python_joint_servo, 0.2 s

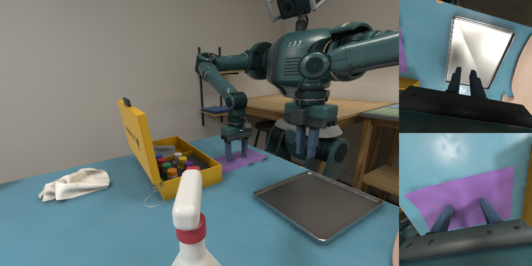R joints 91 1 -117 92 -90 63 -3, 377 54 20, 1 0 -100, 100 7 1, 62. L joints 111 77 -120 126 -92 80 -129, 350 325 126, 0 1 -100, -5 100 1, 20. Torso joints 450. Base. Camera 792 669 338, -38 -88 -29, -91 41 -6
right.servo_j([1.595, 0.012, -2.041, 1.608, -1.570, 1.096, -0.046])
right.gripper.move(0.062)
left.servo_j([1.938, 1.341, -2.086, 2.191, -1.608, 1.403, -2.257])
left.gripper.move(0.020)
torso.move(0.450)
base.move(0.000, 0.000, 0.000)

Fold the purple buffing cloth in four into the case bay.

right.servo_j([1.597, 0.013, -2.043, 1.629, -1.579, 1.094, -0.023])
